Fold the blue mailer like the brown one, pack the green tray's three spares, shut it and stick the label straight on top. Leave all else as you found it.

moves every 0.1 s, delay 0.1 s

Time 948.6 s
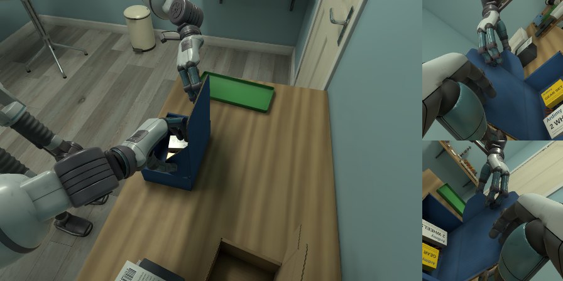C551 R475634349549584524537455581061t520516653i530598654m506597654e344605260 L487633401534584458501545589060t519483653i530402655m506404654e412587543

R498499517509512500500t504503500 L491498485491488503500m499497501e503483503
R500500515507507499500 L494498486494494502500t504498500m499496501
R500500506503501499500t504503500 L498500495498499500500t504498500
R499501494499496499500m501500500 L502500507501503499500m500497500
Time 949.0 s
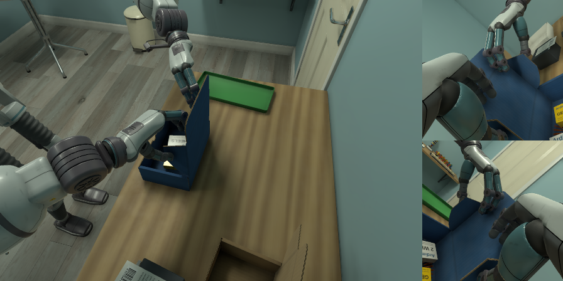C551 R475634355552581526545448572060t522517654i530598654m505599654e342607260 L485632396537581454490552585061t522483653i530402655m505402655e413583543

R499500486495492499500 L506500514504508498500m500498500
R500501484494488498500t501503499 L507501514505513496500
R503501484493483497500t500502499 L509502513505517495500t501497500m500501500
R506501484492477496500 L512501512505523493500
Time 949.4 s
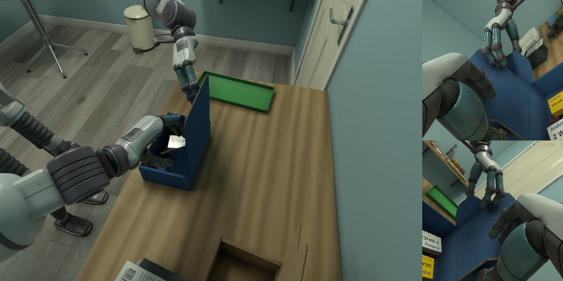C551 R475634348550582528531453583058t524519653i530598654m506599654e343607260 L487632402533582454508546588061t524482653i530402655m505400655e411590543

R508499485492472494500t499500500m499500500 L513499511505528492500t499498500
R505486489494477495500t498499500e524507515 L508486507503523494500t498500500m500501500
R500469495497488498500t498498500 L502470504501512497500t498501500
R495465497501500504500 L498465505501500503500t498502500
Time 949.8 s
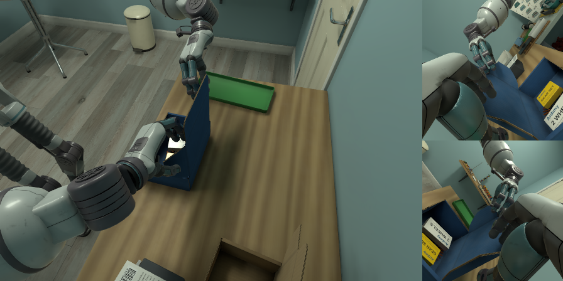C551 R477629344546581536501459591059t522519653i530598654m506599654e351609265 L491626405526581448538541583059t522481653i530402655m505401655e414594537

R492474494504509510500 L496473509501491510500
R493488491506515515500 L498488511501484516500e494482515
R495498489507519517500 L501498512500481518500e492482517
R496503488508521518500 L502503513500480519500
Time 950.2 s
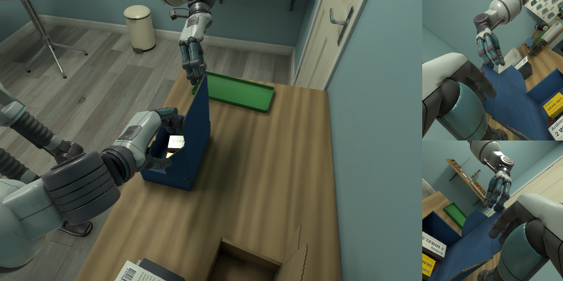C551 R473622341537586534527455585060t522518653i530598654m505599654e347603260 L489620410519586453512545588060t521482653i530402655m505401655e412586542

R496504488508521518500 L501503513500479519500
R497502488509521517500m501499500 L502502512499479519500
R498503488510520516500 L503503511498479519500
R501506489511520516500e490489492 L506506510497480520500
